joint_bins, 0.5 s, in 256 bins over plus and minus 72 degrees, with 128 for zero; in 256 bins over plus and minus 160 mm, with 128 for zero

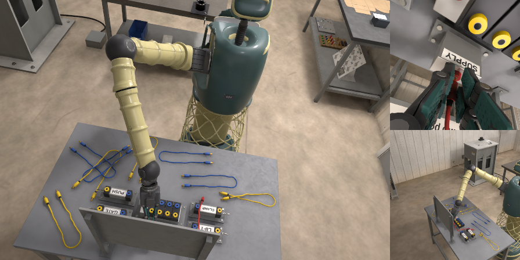R joints 133 35 20 100 -85 -19 46, 887 -320 116, 56 12 -82, -19 98 1, 13. Torso joints 641. Base. Camera 1301 -244 1299, -61 5 -79, -6 99 11

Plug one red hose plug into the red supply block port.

126 126 126 128 125 131 132 17 127 128 128 128
